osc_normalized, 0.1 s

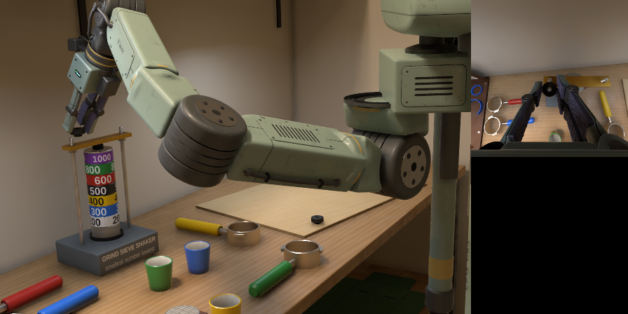R 781 -123 304, 50 -34 -80, -56 -83 0, 26. Base. Camera 352 1058 509, 11 -97 -23, -99 -10 -5

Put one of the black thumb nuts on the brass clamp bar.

[0.012, -0.006, 0.000, 0.000, 0.000, 0.000, 0.73, 0.000, 0.000, 0.000]
